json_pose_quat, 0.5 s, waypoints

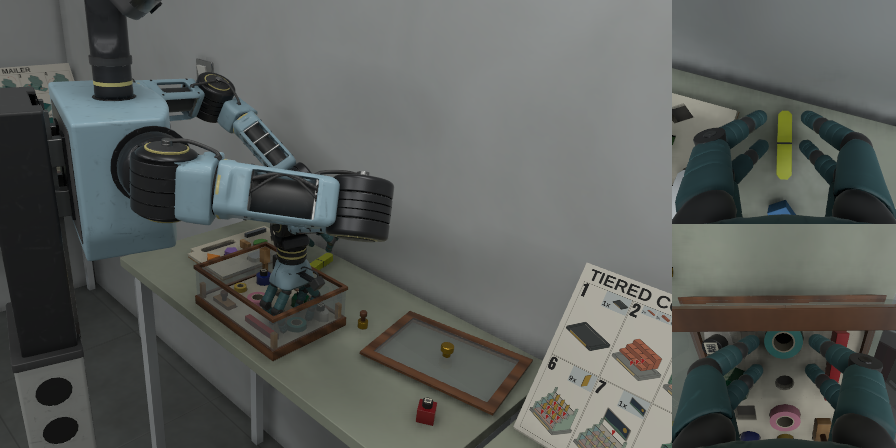R 343 -79 31, 0 0 -100, -97 -25 0, 51, tips 18 -33 131, 19 34 131, -19 32 131, -19 -32 131. L 537 154 70, 47 27 -84, 49 -87 0, 34, tips 19 25 131, 19 -25 131, -19 -25 131, -19 26 131. Base. Camera -111 -1037 704, 46 80 -40, 88 -48 4
{"right": {"position": [0.343, -0.079, 0.031], "rotation": [0.001, -0.792, 0.611, -0.001], "gripper": 0.051, "thumb": [0.018, -0.033, 0.131], "index": [0.019, 0.034, 0.131], "middle": [-0.019, 0.032, 0.131], "ring": [-0.019, -0.032, 0.131]}, "left": {"position": [0.537, 0.154, 0.070], "rotation": [0.072, -0.927, -0.245, -0.273], "gripper": 0.034, "thumb": [0.019, 0.025, 0.131], "index": [0.019, -0.025, 0.131], "middle": [-0.019, -0.025, 0.131], "ring": [-0.019, 0.026, 0.131]}, "base": [0.000, 0.000, 0.000]}

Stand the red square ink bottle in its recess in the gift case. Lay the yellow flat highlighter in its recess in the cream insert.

{"right": {"position": [0.343, -0.079, 0.105], "gripper": 0.049, "thumb": [0.018, -0.032, 0.131], "index": [0.019, 0.033, 0.131], "middle": [-0.019, 0.033, 0.131]}, "left": {"gripper": 0.035, "index": [0.019, -0.026, 0.131]}}
